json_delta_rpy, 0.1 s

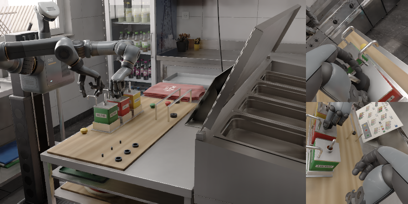R 529 -280 233, -2 -2 -100, 58 81 -3, 36, tips 17 21 124, 26 73 125, 6 73 125, -13 40 66. L 510 -25 157, -1 1 -100, 17 99 0, 22, tips 15 -20 124, 26 -72 125, 6 -45 64, -13 -42 57. Base. Camera 1390 -1450 649, -41 86 -31, 90 43 -2

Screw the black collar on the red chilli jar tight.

{"left": {"position": {"x": 0.6, "y": 0.7, "z": 0.1}, "rotation": {"roll": 0.1, "pitch": -0.2, "yaw": 10.3}, "grip": 0.27}}
